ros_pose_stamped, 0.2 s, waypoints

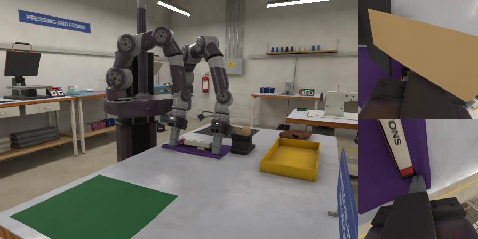R 306 -53 879, 13 -33 -94, 36 -87 35, 2. L 499 25 878, 13 -32 -94, 36 -87 35, 2. Base. Camera 1190 -677 1195, -79 59 -19, 60 80 0
right_pose: {position: {x: 0.3056, y: -0.0529, z: 0.8789}, orientation: {x: 0.966, y: 0.190, z: 0.030, w: 0.175}}
right_gripper: {position: 0.0016}
left_pose: {position: {x: 0.4989, y: 0.0245, z: 0.8783}, orientation: {x: 0.965, y: 0.192, z: 0.033, w: 0.174}}
left_gripper: {position: 0.0016}
base: {forward: 0.0000, left: 0.0000, turn_left: 0.000}

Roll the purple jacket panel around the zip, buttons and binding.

right_pose: {position: {x: 0.3065, y: -0.0537, z: 0.8925}, orientation: {x: 0.966, y: 0.190, z: 0.030, w: 0.171}}
right_gripper: {position: 0.0000}
left_pose: {position: {x: 0.4989, y: 0.0254, z: 0.8920}, orientation: {x: 0.966, y: 0.193, z: 0.032, w: 0.170}}
left_gripper: {position: 0.0000}
base: {forward: 0.0000, left: -0.0002, turn_left: 0.000}
